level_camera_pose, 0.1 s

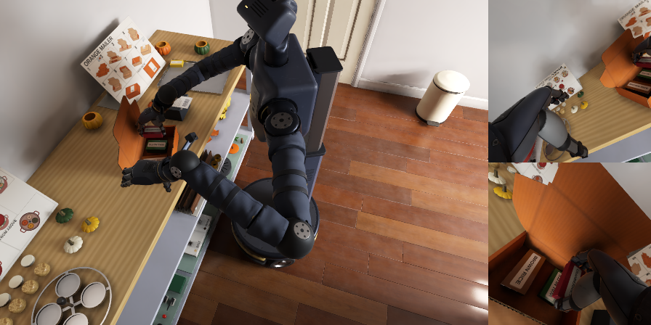R -419 977 875, 0 100 0, -100 0 -3, 75, tips 16 3 125, 21 93 126, 4 94 125, -13 93 121, -27 93 108. L -305 764 489, -25 97 7, 93 26 -26, 96, tips 15 12 123, 21 -106 124, 4 -107 125, -12 -107 122, -28 -104 102. Base. Camera 1951, -3 81 59, 100 3 0
R395744469500600500400500497075t500500500i500500500m500500500r500500500l500500500 L424691372475597507593526474096t500500500i500500500m500500500r500500500l500500500 B500500500

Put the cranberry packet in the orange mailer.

R395746469500600500400500497060t499519500i500490501m500496500r501496500l500501500
